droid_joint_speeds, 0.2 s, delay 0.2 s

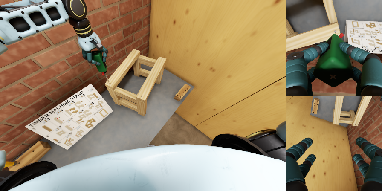R joints 163 12 -114 63 128 -110 -22, 419 -108 1627, 42 -20 -89, 44 90 1, 78, tips 19 -47 131, 19 47 131, -19 47 131, -19 -47 131. L joints 109 30 -107 75 107 -86 -7, 563 161 1251, 3 -1 -100, -65 76 -3, 16, tips 20 15 128, 19 -17 129, -19 -17 129, -19 17 129. Torso joints 911. Base. Camera 122 -8 1595, 51 -7 -86, -13 -99 0

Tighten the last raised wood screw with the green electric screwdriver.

[0.00, -0.01, 0.00, -0.02, 0.00, -0.01, -0.01, 0.31, 0.000, 0.000, 0.000, 0.000, 0.000, 0.000, 0.000, 0.000, 0.000, 0.000, 0.000, 0.000, 0.03, -0.01, -0.14, 0.03, 0.06, 0.12, 0.00, 0.99, 0.000, 0.000, 0.000, 0.000, 0.000, 0.000, 0.000, 0.000, 0.000, 0.000, 0.000, 0.000, -0.002, 0.000, 0.000, 0.00]
